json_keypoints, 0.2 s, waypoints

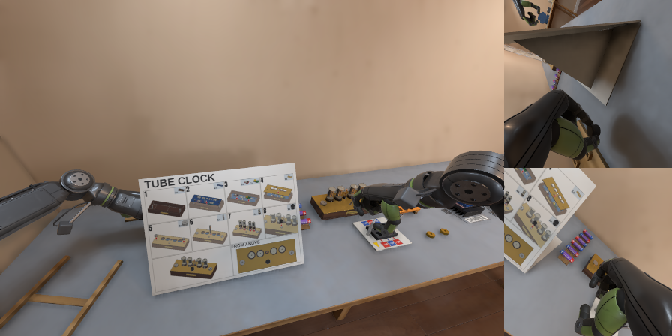R 481 -195 977, -1 -1 -100, 86 51 -2, 17, tips 17 24 106, 17 70 108, 6 44 74, -10 41 66, -22 39 60. L 462 449 862, 43 3 -90, -8 100 0, 7, tips 15 -30 125, 16 -60 126, 7 -45 63, -10 -42 57, -22 -41 51. Base. Camera 110 20 1327, 84 18 -52, 21 -98 0
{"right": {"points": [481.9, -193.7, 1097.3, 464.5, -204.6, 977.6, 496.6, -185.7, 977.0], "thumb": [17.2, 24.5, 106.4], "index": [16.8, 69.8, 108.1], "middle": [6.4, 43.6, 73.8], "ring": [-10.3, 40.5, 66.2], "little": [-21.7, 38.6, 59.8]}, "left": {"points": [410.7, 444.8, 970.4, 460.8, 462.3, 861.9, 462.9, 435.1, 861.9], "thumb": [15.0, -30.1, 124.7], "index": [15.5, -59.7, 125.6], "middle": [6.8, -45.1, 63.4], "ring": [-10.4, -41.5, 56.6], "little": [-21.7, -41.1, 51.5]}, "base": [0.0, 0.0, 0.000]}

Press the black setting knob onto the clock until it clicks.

{"right": {"points": [481.4, -194.2, 1097.5, 464.0, -205.0, 977.8, 496.4, -185.9, 977.3], "thumb": [17.1, 23.9, 106.6], "index": [16.6, 69.6, 108.0], "middle": [6.4, 44.0, 73.1], "ring": [-10.4, 40.6, 66.2], "little": [-21.4, 38.6, 59.9]}, "left": {"points": [408.3, 443.1, 1020.2, 458.2, 458.0, 911.6, 460.5, 438.2, 911.8], "thumb": [15.9, -40.8, 121.7], "index": [16.5, -50.7, 122.7], "middle": [6.7, -45.1, 63.2], "ring": [-10.2, -43.4, 55.7], "little": [-21.7, -42.1, 50.5]}}
